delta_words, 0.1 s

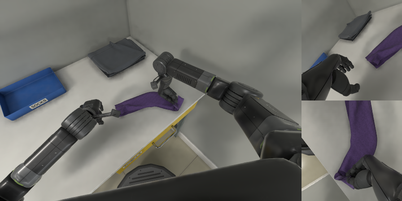R 119 601 394, 67 64 -36, -57 76 30, 0, tips 14 37 125, 24 47 125, 3 49 126, -13 47 122, -27 49 109. L -221 559 288, -2 100 8, 26 9 -96, 48, tips 15 -15 125, 21 -79 125, 4 -78 125, -13 -79 121, -27 -81 109. Base. Head -10 56. Camera 1433, 0 83 55, 100 0 0

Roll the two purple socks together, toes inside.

R left 4 away 3t503524491i495489496m501492496l500501500 L right 0 tipaway 0t500500500i500500499m500501500r500500500l500500500
